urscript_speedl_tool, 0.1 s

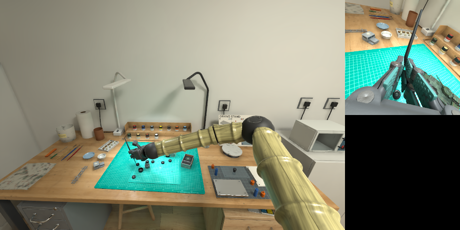R -255 556 703, -67 51 54, 63 -1 78, 7. Base. Camera 645, 0 38 93, 100 0 0

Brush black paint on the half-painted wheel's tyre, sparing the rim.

speedl(in_tool([-0.005, -0.006, -0.005, 0.00, 0.00, 0.00]), a=5)
rq_move(255)
set_base([0.000, 0.000, 0.00])
